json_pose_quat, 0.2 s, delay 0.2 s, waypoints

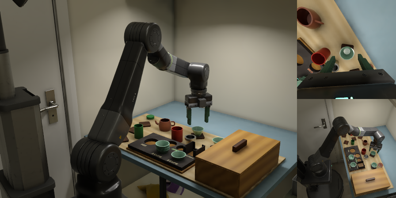R 636 127 89, -1 0 -100, 93 -36 -1, 72. Base. Camera -339 -805 641, 57 76 -32, 79 -61 -3
{"arm": {"position": [0.636, 0.127, 0.089], "rotation": [0.001, -0.826, -0.564, 0.004], "gripper": 0.072}, "base": [0.000, 0.000, 0.000]}

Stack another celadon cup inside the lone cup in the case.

{"arm": {"position": [0.640, 0.128, 0.074], "rotation": [-0.001, -0.825, -0.565, -0.001]}}
